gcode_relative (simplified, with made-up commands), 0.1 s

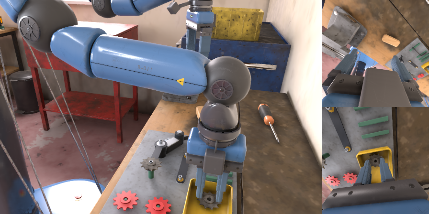R 577 -367 841, 0 0 -100, 98 -22 0, 26. L 575 47 1002, 0 0 -100, 29 -96 0, 94. Base. Camera 491 -740 1202, -3 89 -45, 100 4 2

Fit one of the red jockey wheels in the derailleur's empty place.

T1 G91 G1 X-10.6 Y-1.3 Z8.2 A0.0 B0.0 C0.0 S28.6
